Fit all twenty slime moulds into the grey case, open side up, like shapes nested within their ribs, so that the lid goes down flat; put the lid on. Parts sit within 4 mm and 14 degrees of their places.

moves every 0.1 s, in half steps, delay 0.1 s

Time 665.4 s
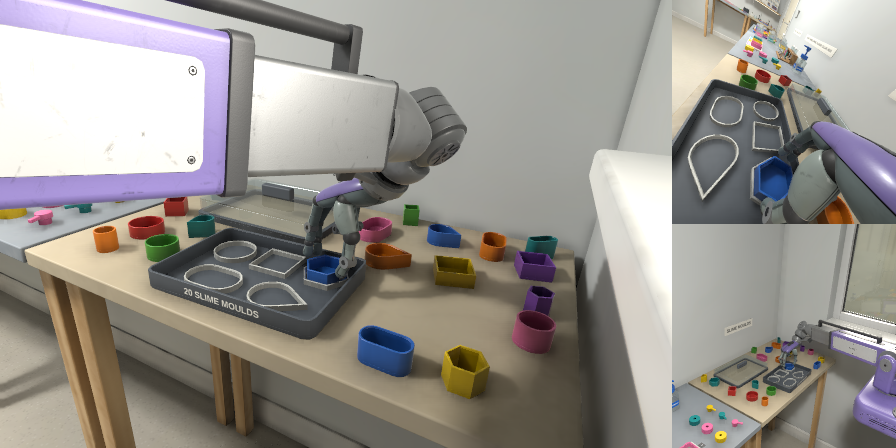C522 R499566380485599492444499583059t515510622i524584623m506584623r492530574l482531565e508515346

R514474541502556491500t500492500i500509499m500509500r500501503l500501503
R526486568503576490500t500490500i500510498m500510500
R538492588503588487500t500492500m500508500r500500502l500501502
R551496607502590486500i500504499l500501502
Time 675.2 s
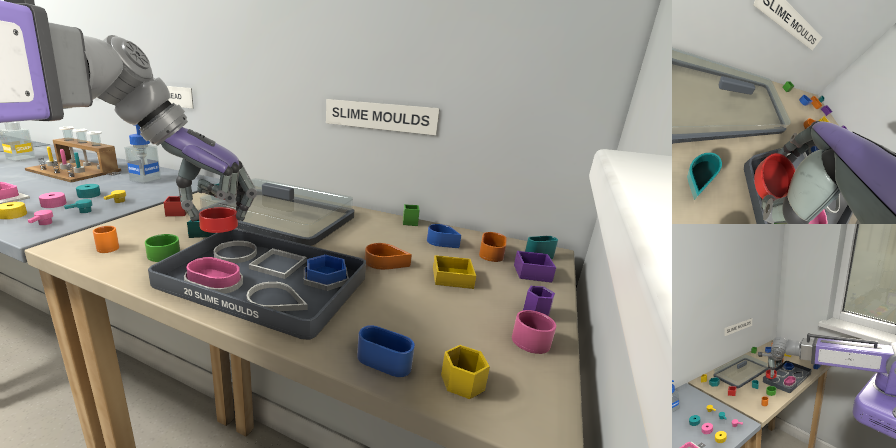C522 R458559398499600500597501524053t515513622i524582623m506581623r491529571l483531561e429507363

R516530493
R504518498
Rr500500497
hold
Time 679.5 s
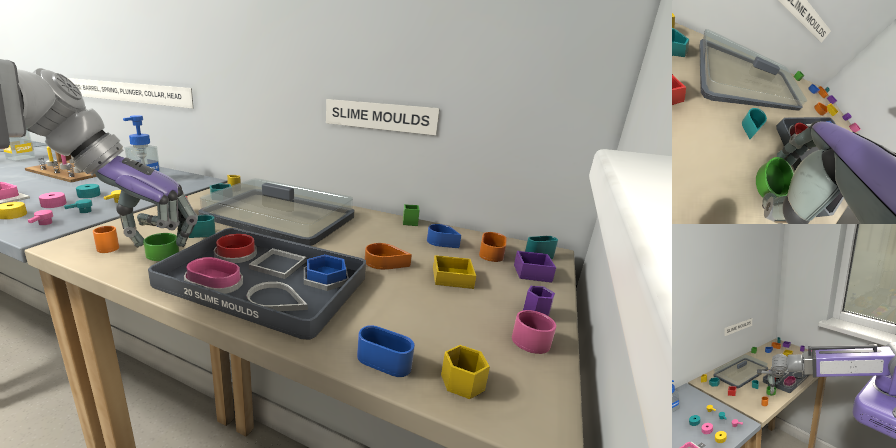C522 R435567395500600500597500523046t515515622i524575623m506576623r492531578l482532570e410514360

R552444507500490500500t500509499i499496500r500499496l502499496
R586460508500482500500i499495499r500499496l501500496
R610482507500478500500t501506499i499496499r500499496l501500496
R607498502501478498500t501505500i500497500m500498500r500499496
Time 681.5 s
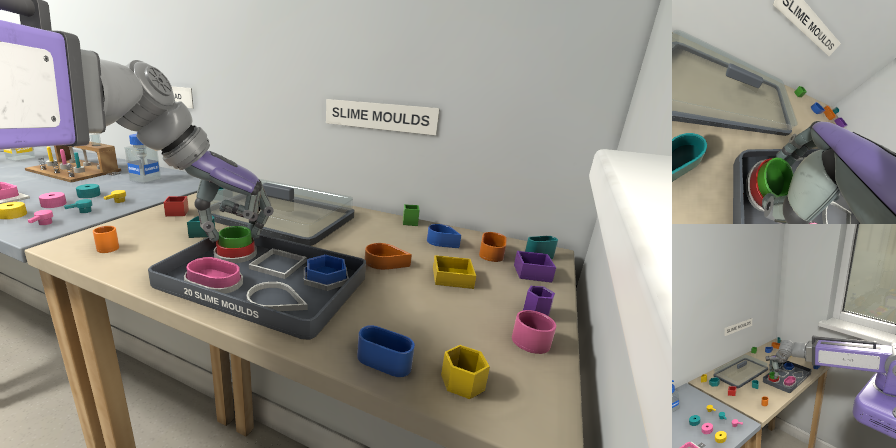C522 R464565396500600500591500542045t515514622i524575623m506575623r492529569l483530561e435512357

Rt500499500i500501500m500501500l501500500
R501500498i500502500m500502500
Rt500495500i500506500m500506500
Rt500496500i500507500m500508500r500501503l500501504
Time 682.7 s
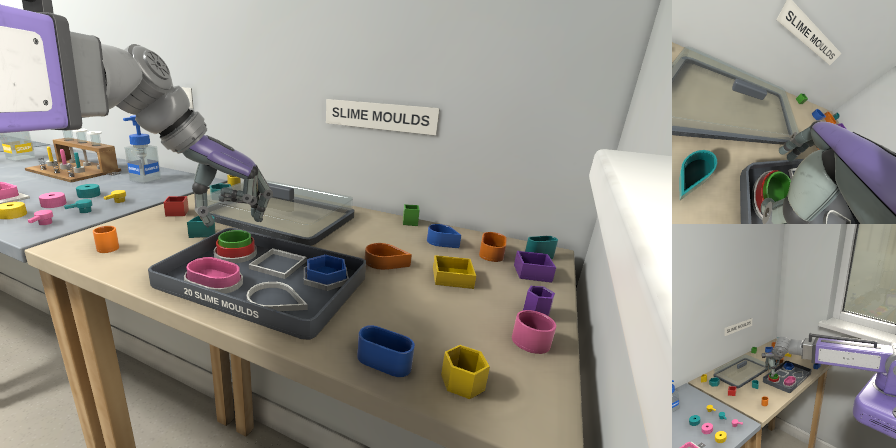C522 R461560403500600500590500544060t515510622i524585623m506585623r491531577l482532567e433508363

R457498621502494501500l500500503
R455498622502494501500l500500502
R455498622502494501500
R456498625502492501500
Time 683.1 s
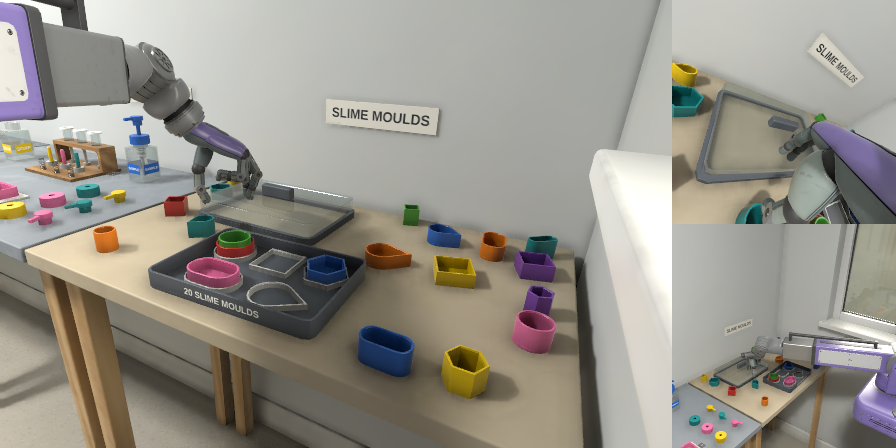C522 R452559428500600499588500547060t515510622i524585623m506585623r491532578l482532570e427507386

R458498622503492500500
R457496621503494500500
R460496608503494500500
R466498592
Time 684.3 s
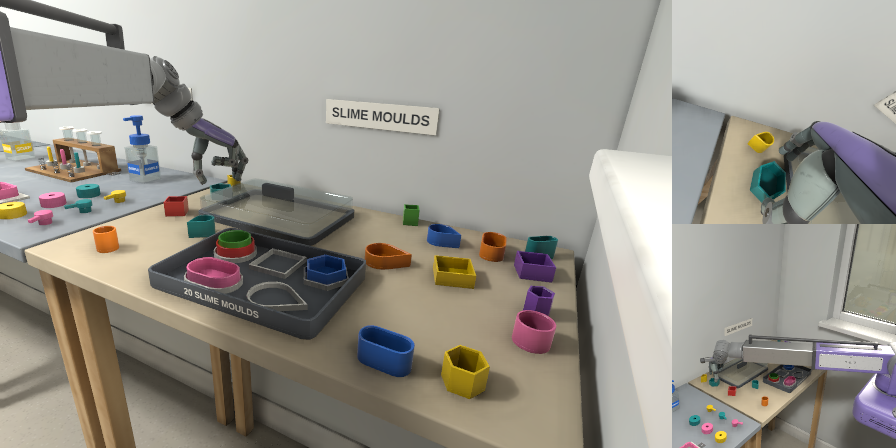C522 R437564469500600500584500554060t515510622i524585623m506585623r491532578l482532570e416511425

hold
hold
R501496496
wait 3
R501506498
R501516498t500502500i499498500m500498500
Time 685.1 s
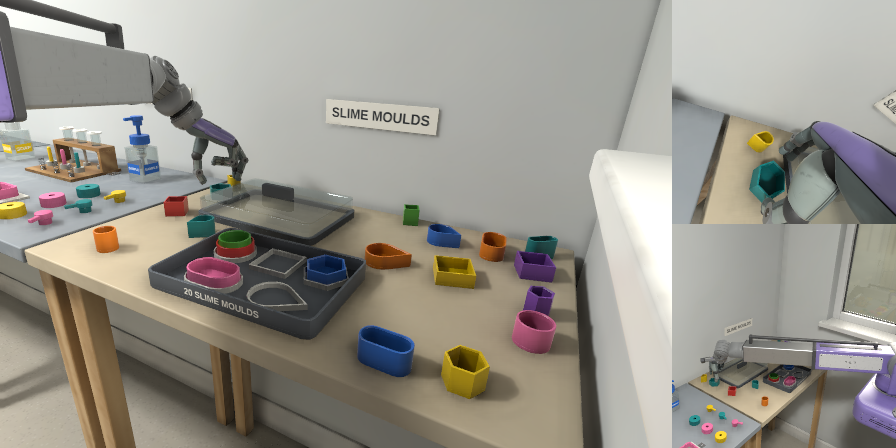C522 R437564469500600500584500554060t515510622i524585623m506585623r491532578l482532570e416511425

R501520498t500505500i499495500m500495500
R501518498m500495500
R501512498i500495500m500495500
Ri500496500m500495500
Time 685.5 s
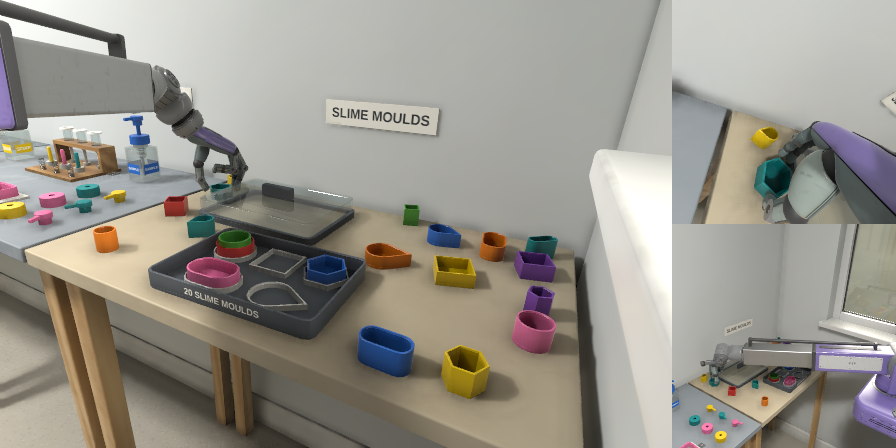C522 R437568469500600500584500554051t515514622i523581623m506581623r491532578l482532570e416515425

R500500497t500501500i500495500m500496500
R500496497t500502500
R500480497t500503500
R503460497t500499500i500499500
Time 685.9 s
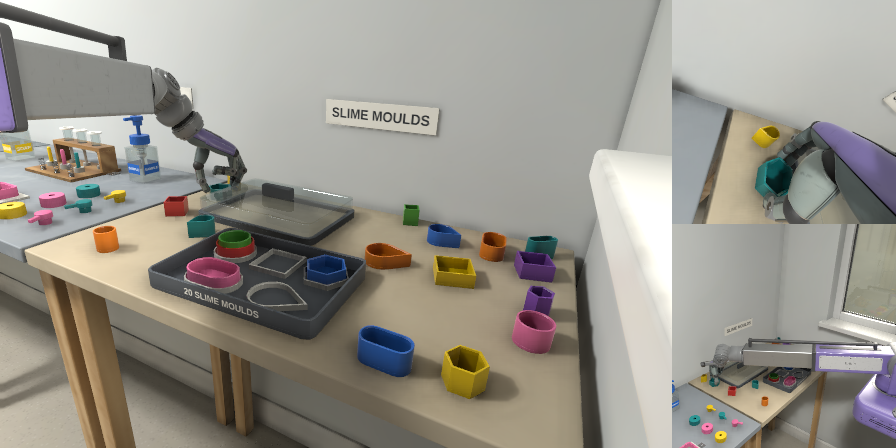C522 R437568469500600500584500554045t515516622i523576623m506576623r491532578l482532570e416516425

R506434490500502500500t501503499i500497500m500497499r500499498
R513418479t501507499i500495500m500495499r500499496l501499497
R531432455500504500500l501499496
R550458430500508500500t500508498i500494499m500495499r500499496
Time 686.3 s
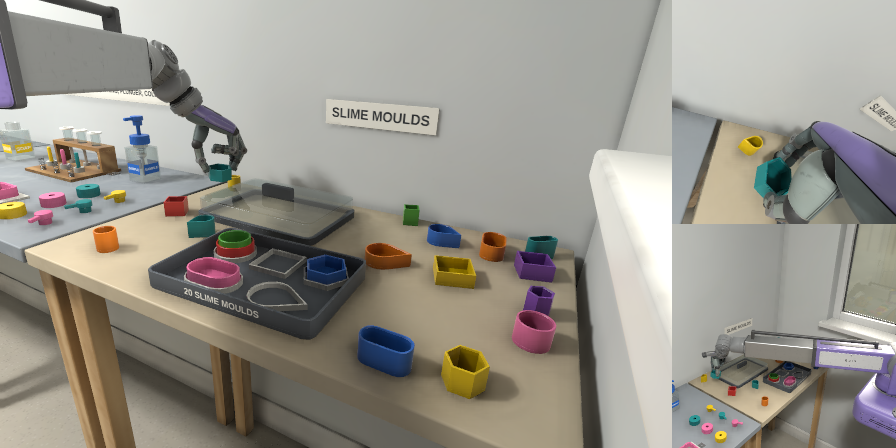C522 R439555466500600500585500553043t515517622i524575623m506574623r491531577l483532568e417506424

R565480406500510500500t500507499r500499496l501499496
R574492392500510500500t500505500i500496500m500497500r500499496
R578498388500510500500t501505500m500498500r500499496l501500498
R578500388500512500500i499497500r500500496
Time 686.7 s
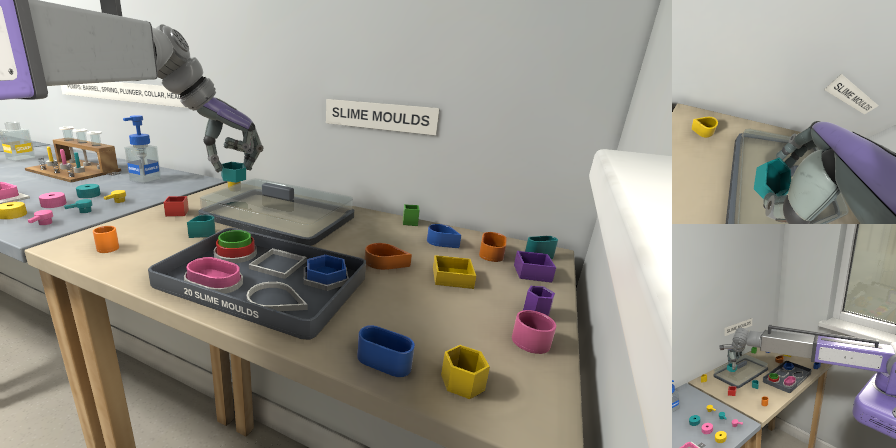C522 R453552447500600500588500547043t514516622i524574623m506573623r492530572l483530563e427501407

R575500388498512499500t501505499i499498499r500500498l500501501
R578498388498512499500t501504499m500499499r500500499l500501502
R578498388498512499500i500498500m500499500r500500501l500501503
R578498388498512499500t500503500r500500502l500500504
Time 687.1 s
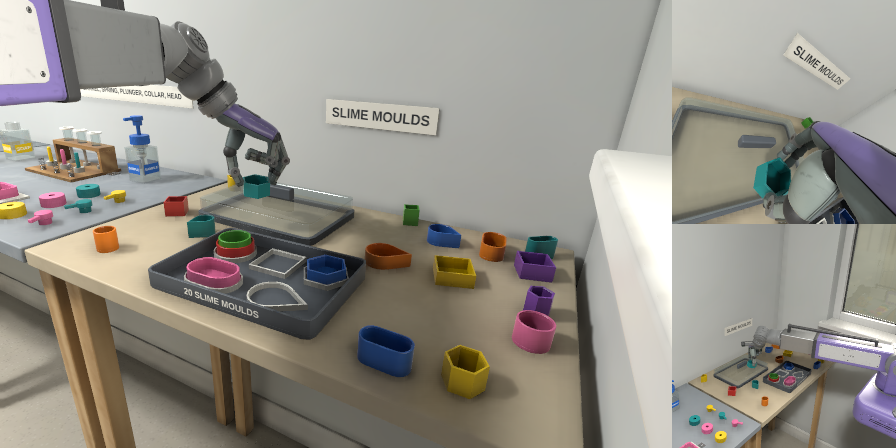C522 R469552424500600501592500539043t515516622i523575623m506573623r492530571l483531563e439501387

R578498388498510499500t500508499i500496500m500497500r500501500l500500502
R577498389500510500500t500507499r500500497l501500500
R577500389500512500500t500505499m500498499
R575506391498512499500t501504500i500498500r500500498
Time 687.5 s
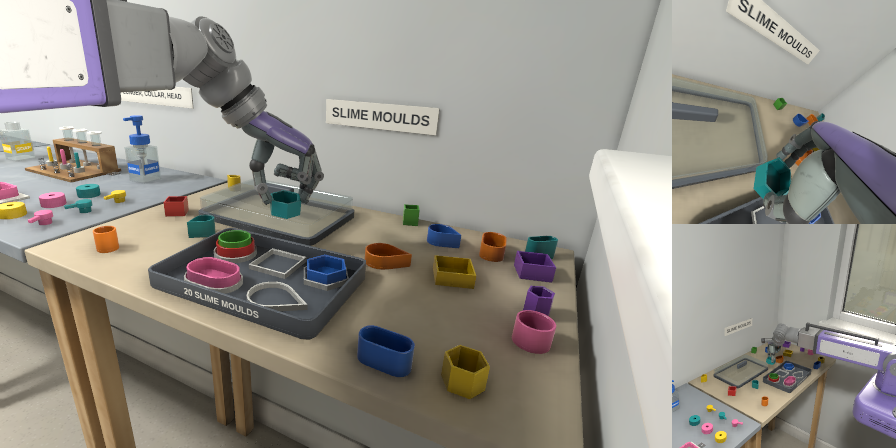C522 R485552401500600501595500532042t515516622i524574623m507573623r492530572l483531564e450501366

R570522400498510499500t501503500r499500500l500500501
R559536416498508499500m500499500r500500501l500500502
R541538443498506499500r500500501l500501503
R523530467t500503500r500500501l500501503
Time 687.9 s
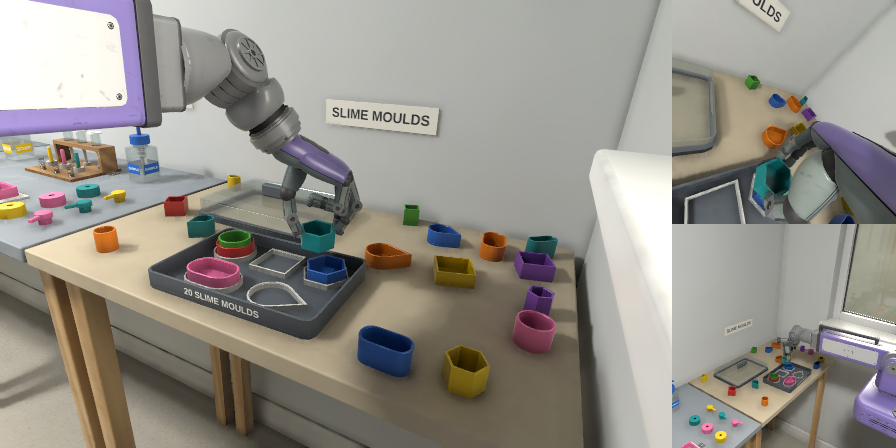C522 R498557381500600500597500526043t515516622i524575623m507573623r492530573l482531565e460505349

R510516488500502500500r500500501l500501503
Rr500500501
hold
Rr500500501
Rt500502500l501500501
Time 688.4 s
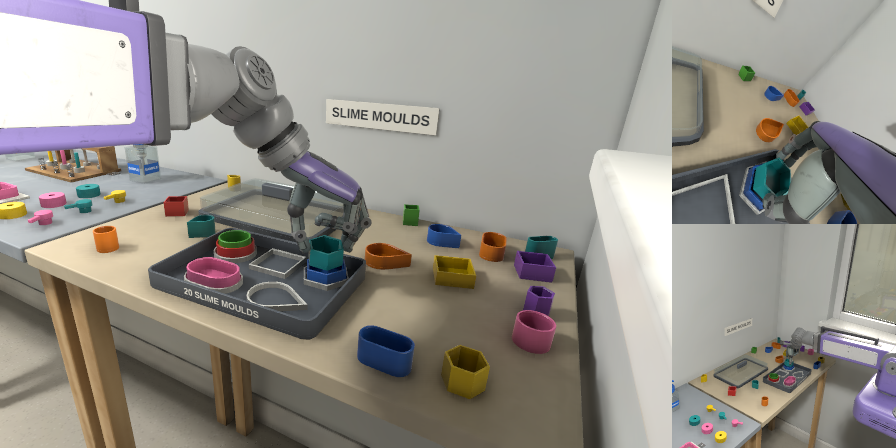C522 R500560379500600500597500525043t515515623i524575623m507573623r492530575l482532568e462508346

hold
Rl500500501
R498500499
hold
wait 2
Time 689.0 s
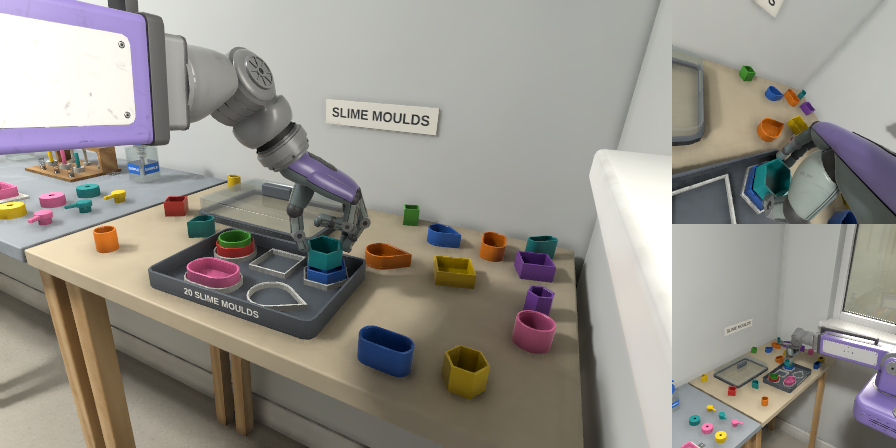C522 R500560379500600500597500525044t515515623i524574623m507573623r492530576l482532568e462508346

R503498500490504497500
R506500502484508494500
R503502503488506495500
R500506500
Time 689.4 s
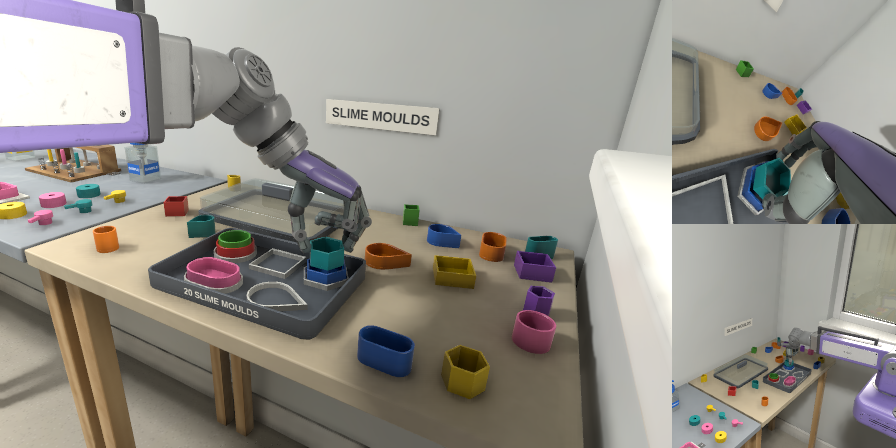C522 R500561379502600493598499522044t515515623i524574623m507573623r492530576l482532568e462508350

R500512497
R501518498i500499500
R501520498t500501500m500499500
R498518499t500499500i500501500m500501500
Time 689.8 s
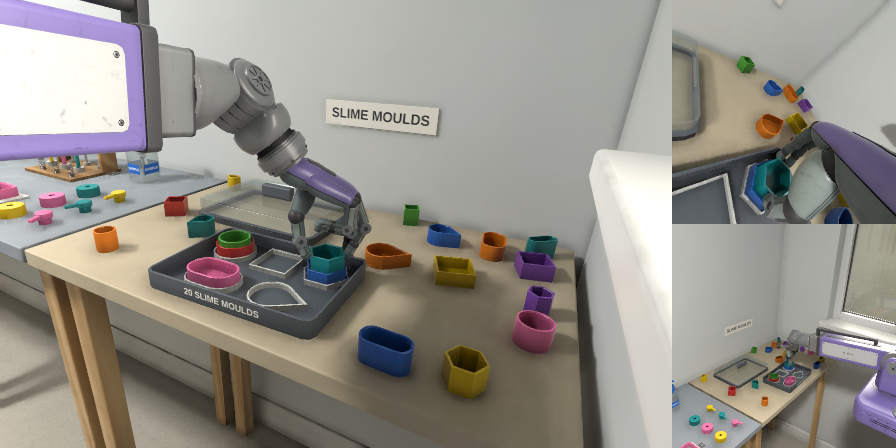C522 R500564379503600492598499521044t515515623i524575623m507573623r492530576l482532568e462511351

R498510499
R498504499t500499500i500501500m500502500
Rt500498500i500502500
R501500498t500497500i500505500m500505500r500500501
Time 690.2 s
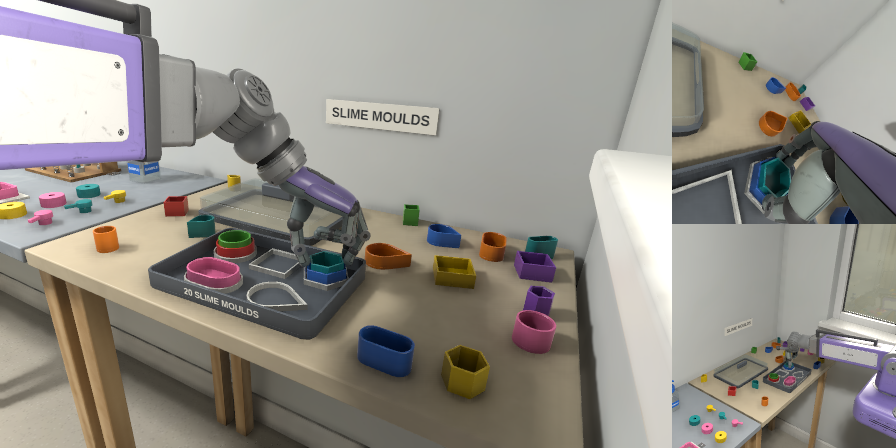C522 R500566379503600493598499521046t515514623i524575623m507575623r492530576l482532568e461513351

Rt500496500i500508500m500508500l500500501
Rt500498500i500505500m500506500r500501501l500501502
Rt500501500
R501490498t500499500i500503500m500504500
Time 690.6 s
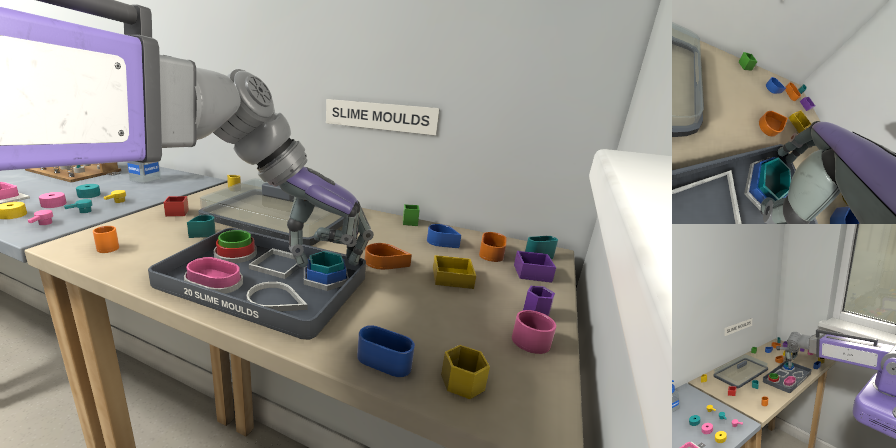C522 R500566379503600493598499521056t515510623i524582623m507582623r492531577l482532570e461513351

R501474498499500502500t500496500i500505500m500506500
R516466500500504503500t500497500
R537468503503508503500
R571480506504516501500t501499499
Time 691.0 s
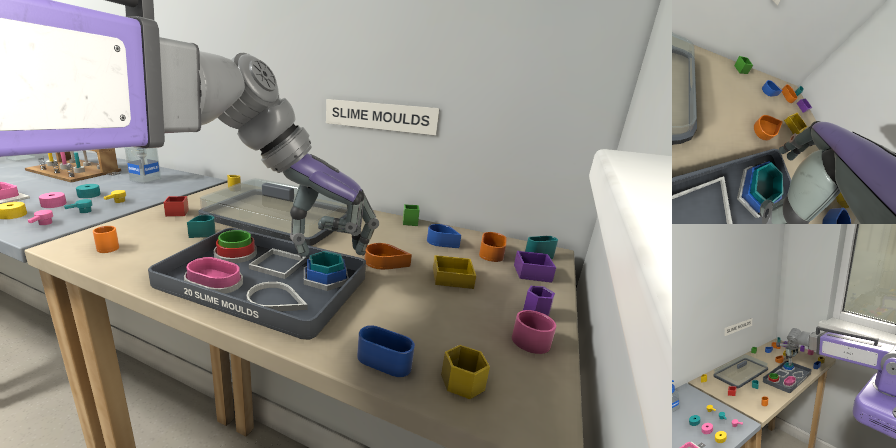C522 R502561379501600493598500520064t514508623i524587623m507587623r492531578l482532570e463509352

R603490509506522500500
R621498512506528500500
R631498513506530500500
R627502512506528500500
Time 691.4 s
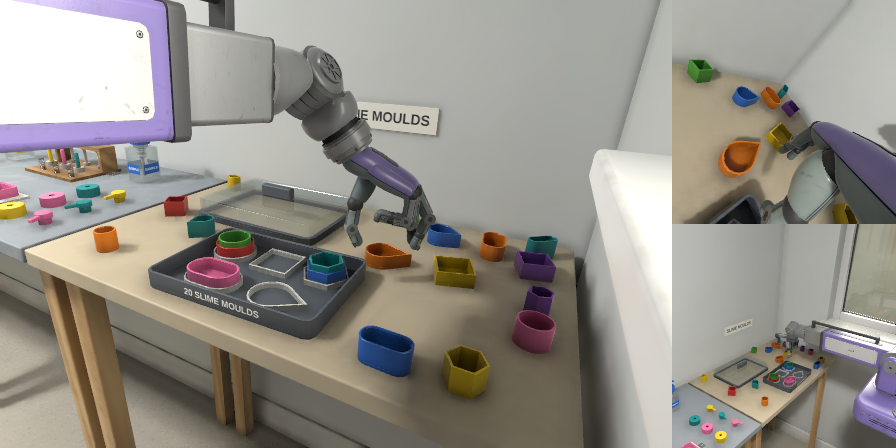C522 R523560382500600496600501503065t515507622i524587623m507588623r492531578l482532570e479507357

R616510510507526498500
R586520508505520497500
R551526505503512497500
R524522500
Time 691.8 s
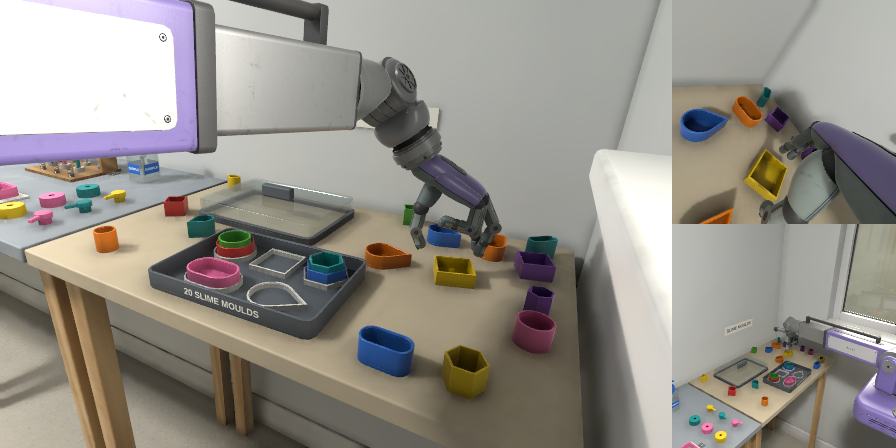C522 R545562384499600500599501487065t515507622i524587623m507588623r492531578l482532570e500509365

R508508499
R501500498
hold
hold
R498508499
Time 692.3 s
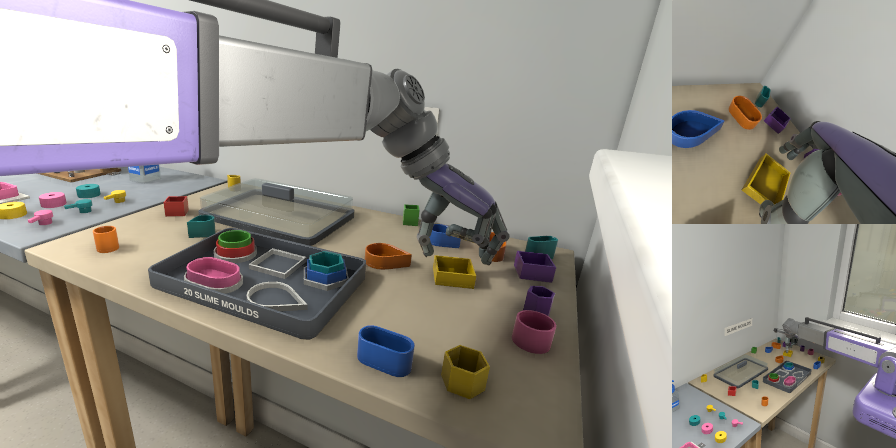C522 R547565384500600500599500486065t515507622i524587623m507588623r492531578l482532570e503512365

R498516499t500501500i500502500m500498500
R498522499t500504500i500498500m500495500
R498520499i500494500
R498514499t500504500i500491500m500495500
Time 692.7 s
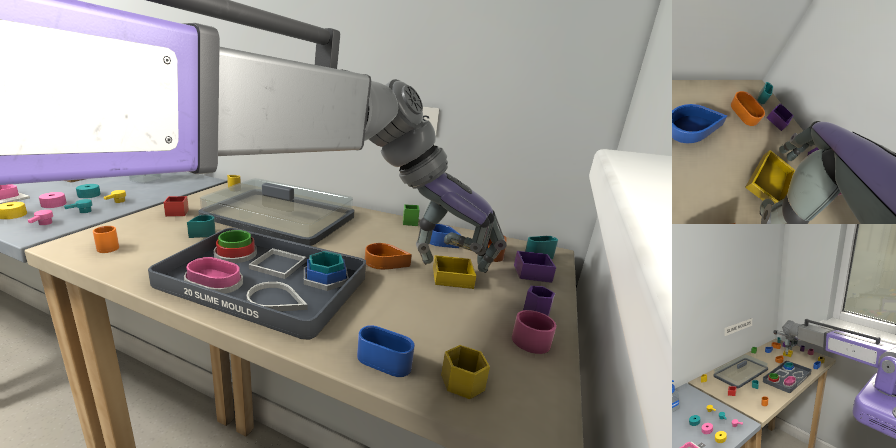C522 R546568384500600500599500486061t515510622i524587623m507584623r492531578l482532570e502515365

R500506500i500497500m500495500
Rt500502500i500497500
Rt500502500
R500498497t499500500i499502500
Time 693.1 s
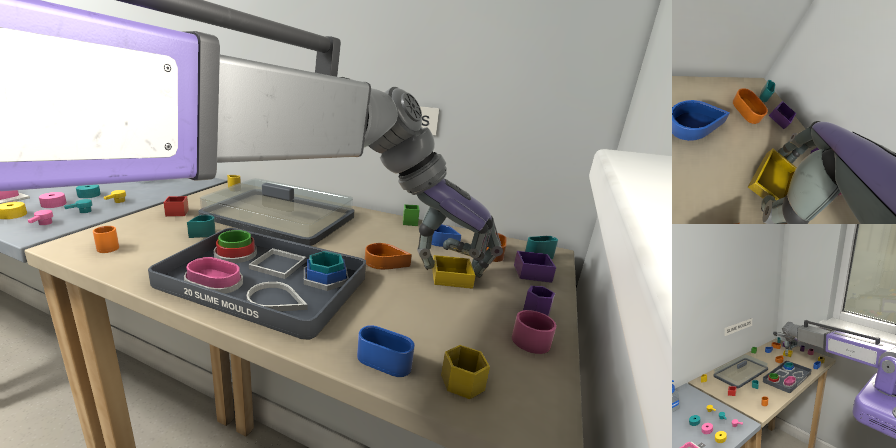C522 R546570385500600500599500486052t516512622i524580623m507580623r492531578l482532570e502517366

R497496497500502500500t500504500i499500500m500496499r500499498l501500499
R491482498t500506499i499499500m500495499r500499496l501499496
R477460499500504500500t500507499i500497500m500495499l502499496
R446432501500506500500t500507499i500497500m499494499r500499496l502499496
R411416502500510500500r500499496l501500496
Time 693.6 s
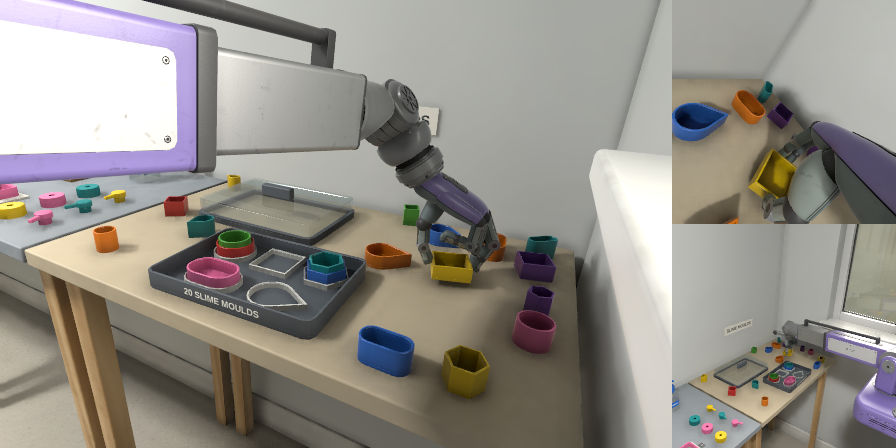C522 R544566385500600500599500484051t516514622i523580623m507579623r492530575l482532567e500514366

R384426503500514500500r500499496l501499496
R371452503500516500500m500494499r500499496l501499496
R364478505499518502500r500499496l501500497
R364494505500518503500r500499496
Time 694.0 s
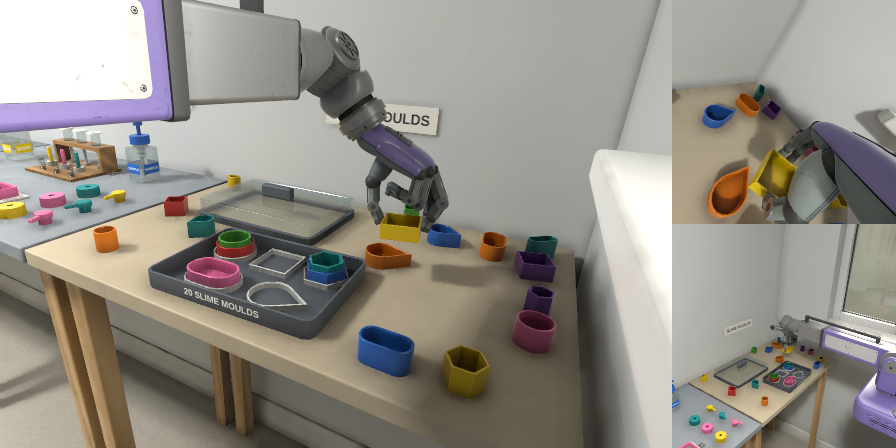C522 R523552385501600500597499475050t516514622i523580623m506579623r492529571l483531562e481502367

R363510506500518503500
R367524504499516502500
R387544503499514502500r499500497
R409558501500512503500
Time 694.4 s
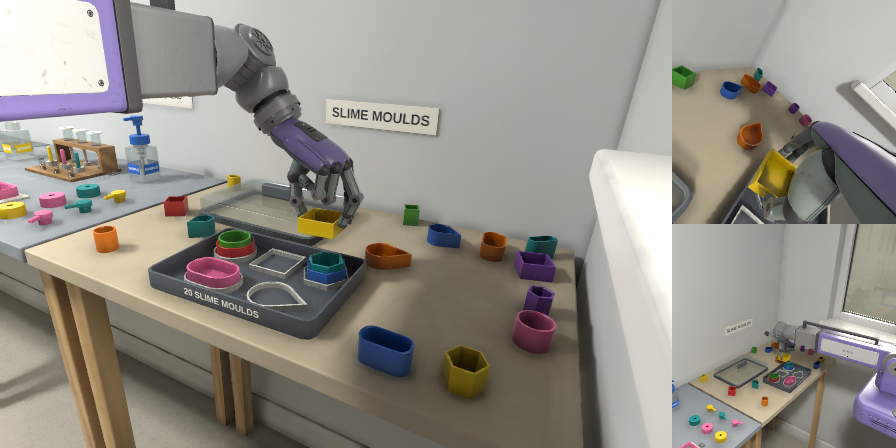C522 R495554387501600500593499464050t516514622i523580623m506579623r492528568l484531559e458503370

R446554501500508503500
R473538501
R493518499
hold
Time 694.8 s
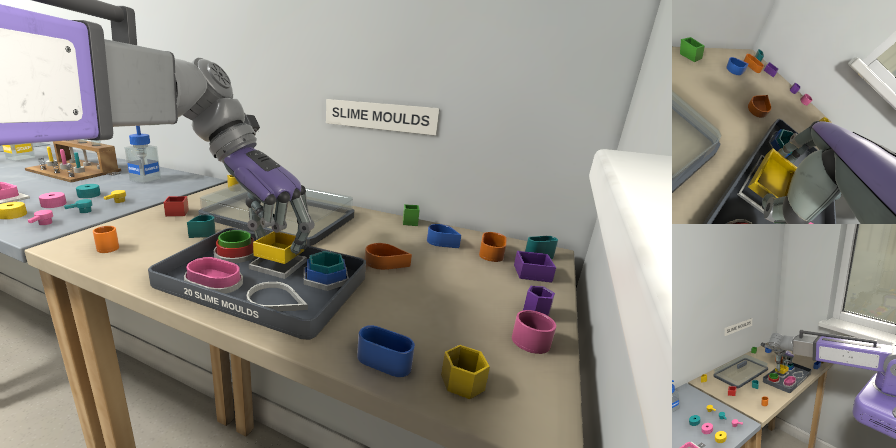C522 R482564387500600500591500458050t516514622i523580623m506579623r492528567l483531559e448512371

hold
hold
R500502497503500500500
R500506497506498500500t500505500i500498500m500496500l501500500
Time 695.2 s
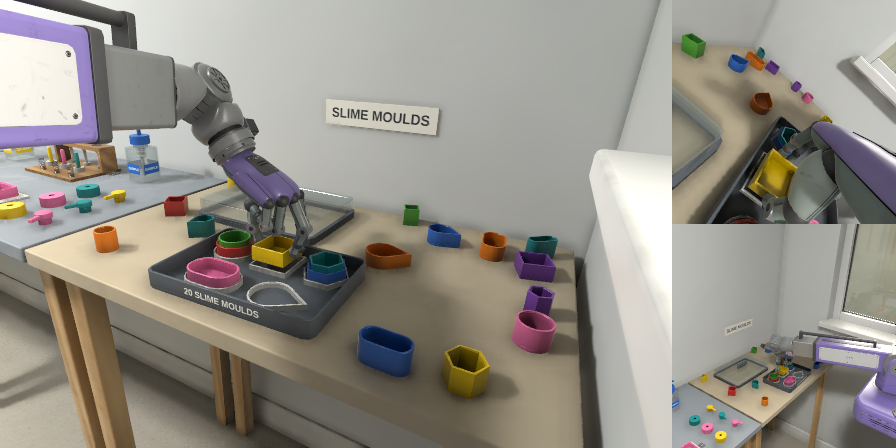C522 R481565387500600500591500458050t516514622i523580623m506579623r492528567l483531559e448512371

R500512497506498500500t500502500i500499500m500498500r500500499l501500500
R501514498t500499500i500501500m500501500r500500501l500500501
R501512498r500500501l500500501
Rt500499500i500501500m500501500r499500500
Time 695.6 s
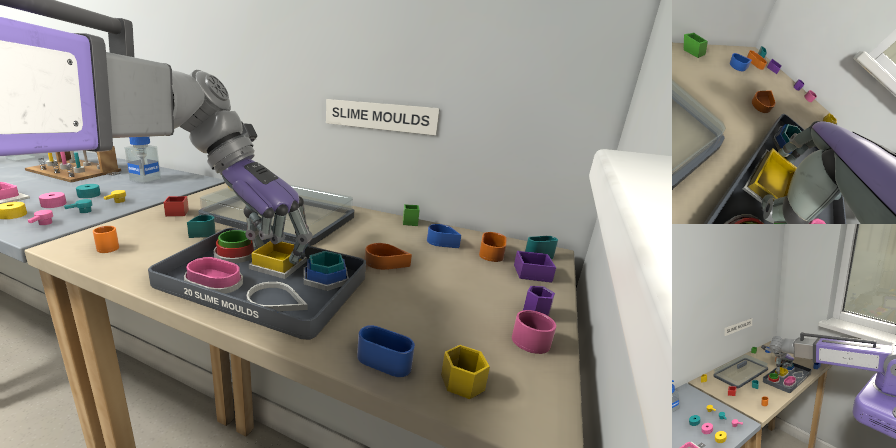C522 R481568387500600503591501459052t515513622i523581623m506580623r492528568l483531559e447514370

Ri500502500m500501500r500500499
Rt500498500i500503500m500502500
Ri500502500
Rm500503500r500500503l500500504
Rr499502505l500500505
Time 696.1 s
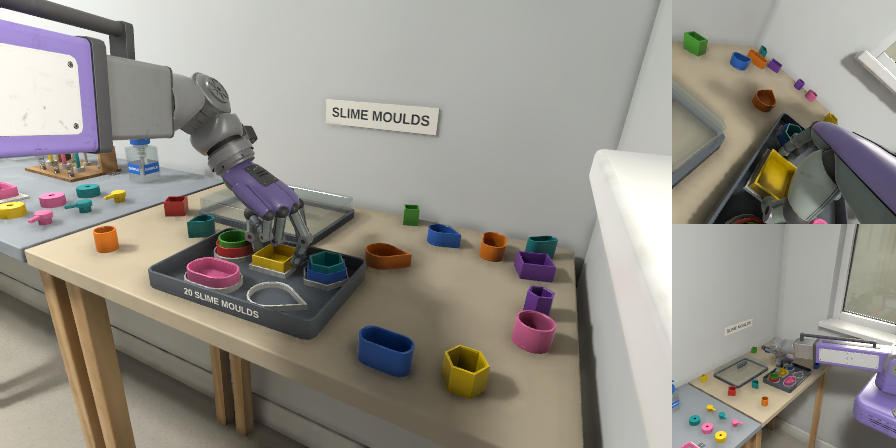C522 R481568387500600503591501459056t515511622i523583623m506582623r492528568l483531559e447515370

R501490498i500501500r500502506l500500506
R501474498498500499500r500502505l500500505
R501464498t500502500i500502500m500499500r500502505l500502507
R506464500t500507499i500499500m500497499r500501502l500501504
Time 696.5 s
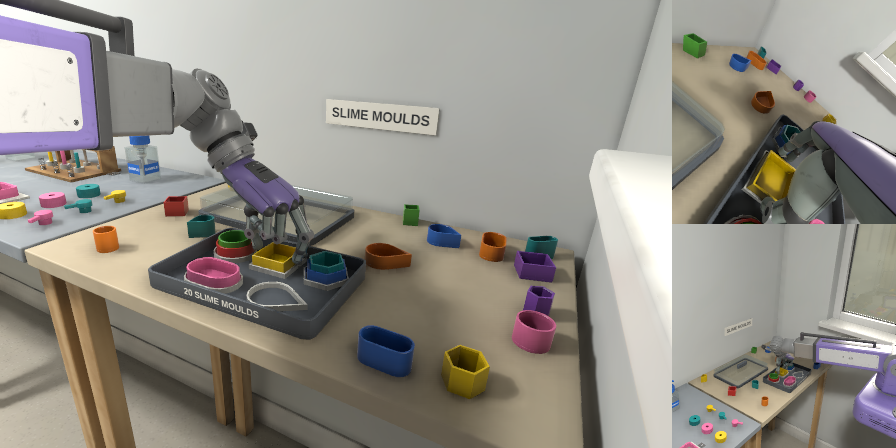C522 R481566387500600502591501459058t515511622i523584623m506584623r492530574l483531565e447513370

R525476498500498500500t500501500i500501500m500499500r499500502l500501504
R555488500500496500500t500501500m500499500l500501502
R588496502500494500500t500497500i500499500m500501500
R616498503500492500500
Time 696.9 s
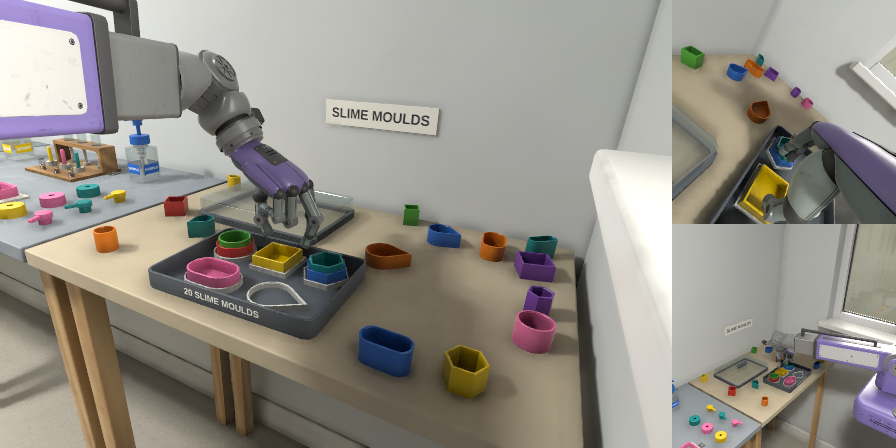C522 R487561387501600502592500460055t515514622i523585623m506583623r491531578l482532570e452509370

R633498501500492500500
R639498501498492499500
R638498502500490497500
R638500502500490497500
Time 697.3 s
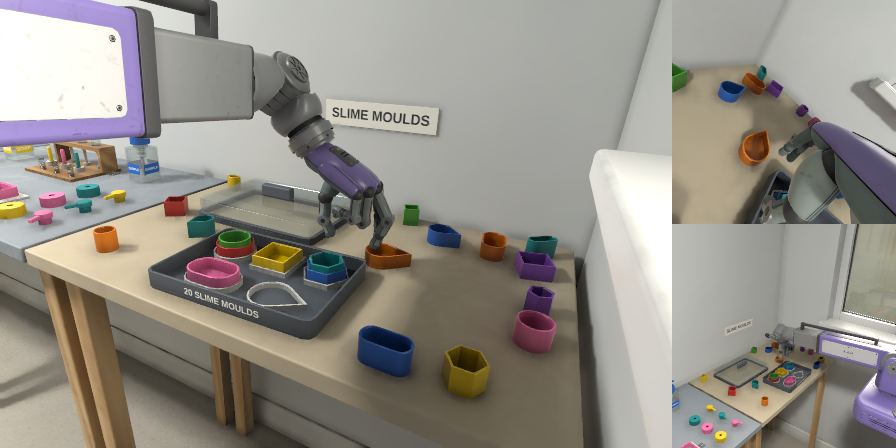C522 R512561388500600501594501465056t515512622i523583623m506583623r491531579l482532570e474509371

R638500502501492498500
R638498502500492500500
R638498502498490499500
R638498502500490497500
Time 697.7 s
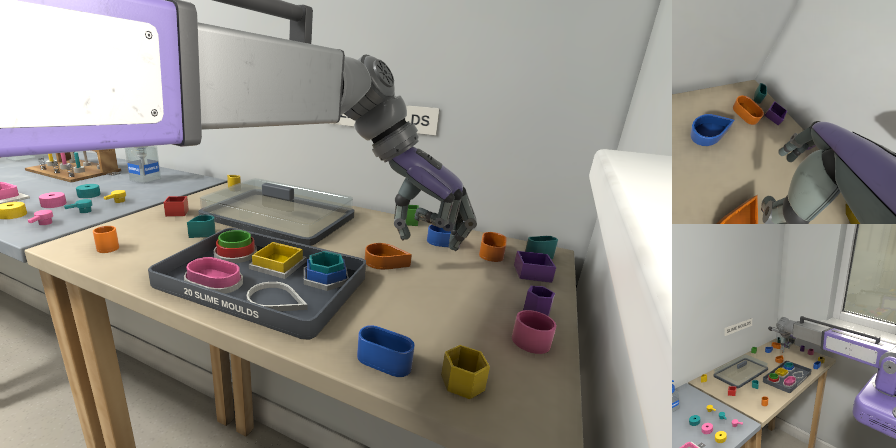C522 R541561389499600501596501472056t515512622i523583623m506583623r491531579l482532570e499509373

R635500503500490497500
R625500502501492498500
R605504501501494498500
R574512500500496497500
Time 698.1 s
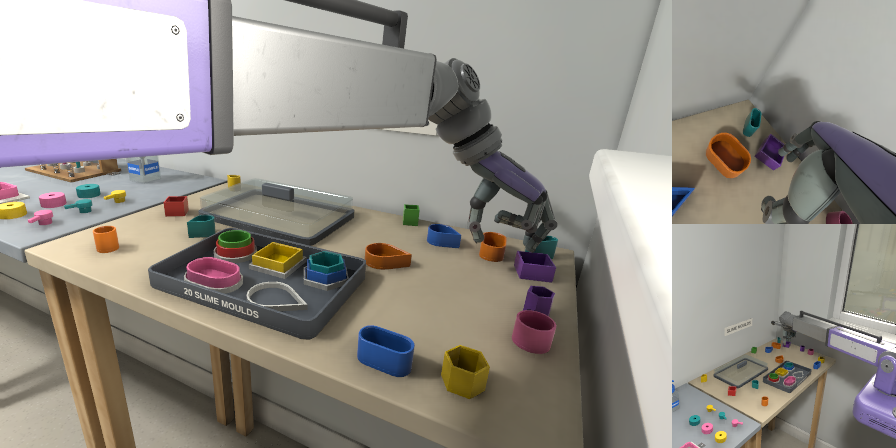C522 R568561390499600500598501478056t515512622i523583623m506583623r491531579l482532570e523509374

R540514500500496497500
R514508499
hold
R498498499
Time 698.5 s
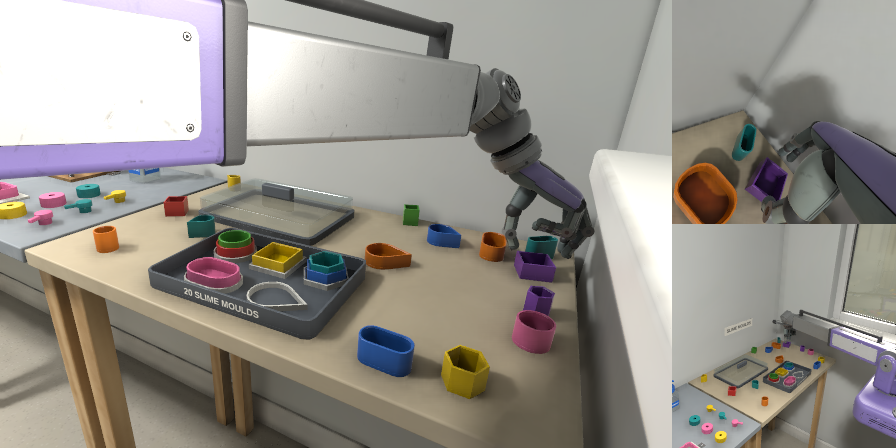C522 R579564390500600500598500481056t515512622i523583623m506583623r491531579l482532570e533512374

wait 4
R498496499
hold
hold
R498498499
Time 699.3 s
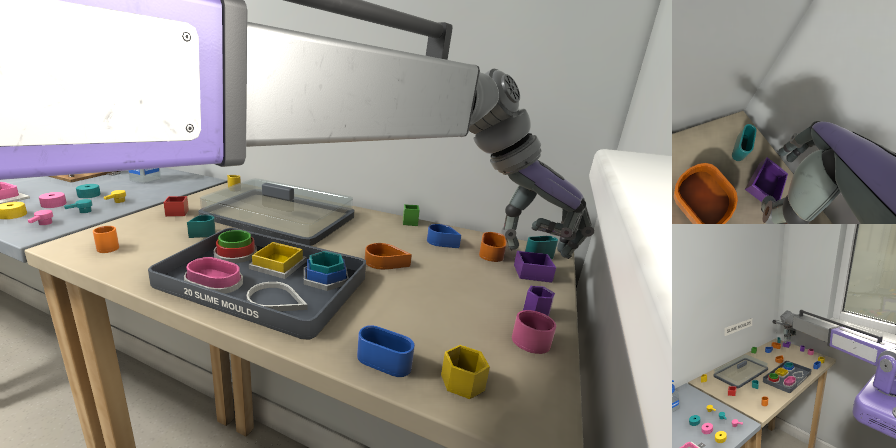C522 R579564390500600500598500481056t515512622i523583623m506583623r491531579l482532570e533512374

hold
R498500499
R498508499
R500516497500502500500t500501500i500501500m500498500
R500520497t500504500i500498500m500495500
R498518499i500494500
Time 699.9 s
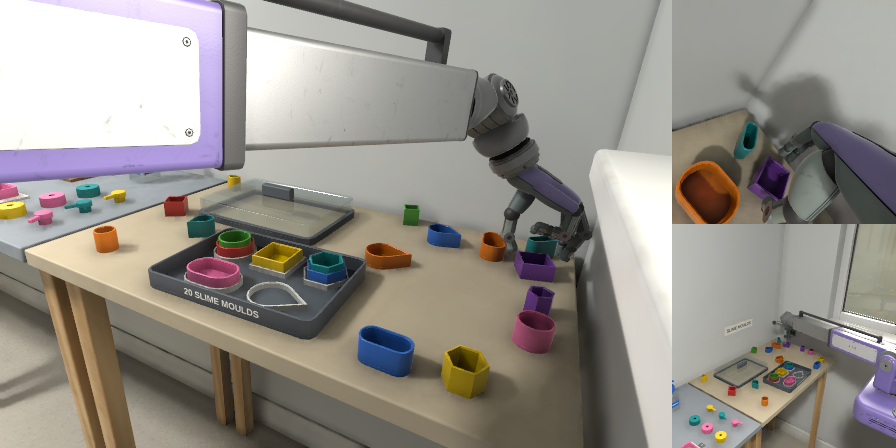C522 R579566390500600500598500480056t515512622i523583623m506583623r491531579l482532570e533513375

R498512499t500504500i500491500m500495500
R498506499m500495500
Ri500500499
R498496499t500502500i500499500
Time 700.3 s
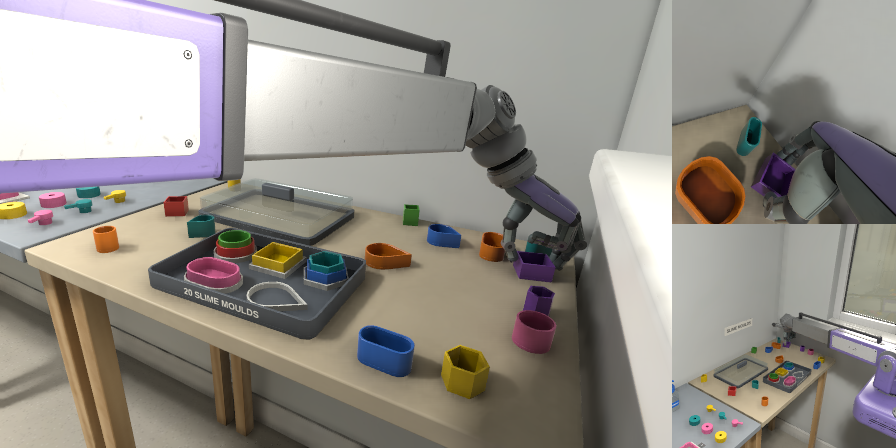C522 R579569390500600500598500480045t515516622i523576623m506577623r491531579l482532570e533516375

R494480498t500501500i500494500r500500499
R487462497t500505499i500492500m500497499r501499496l501499497
R460438497500504500500t500506499
R429424497500506500500t500509499i500494499m500495499r500499496l502499496
